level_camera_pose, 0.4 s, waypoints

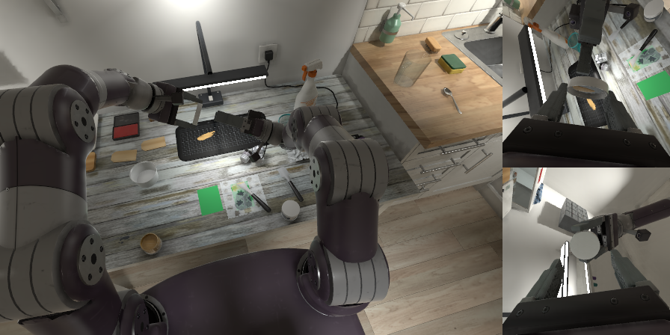R -92 550 529, -94 -32 8, 19 -72 -67, 81. L -166 536 531, 54 74 40, -28 61 -74, 63. Camera 870, 0 84 54, 100 0 0
R477638382406468508519428433081 L459634383554574540472561426063

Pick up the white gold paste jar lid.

R476637382406468507520428434081 L459633383557572539474562426053
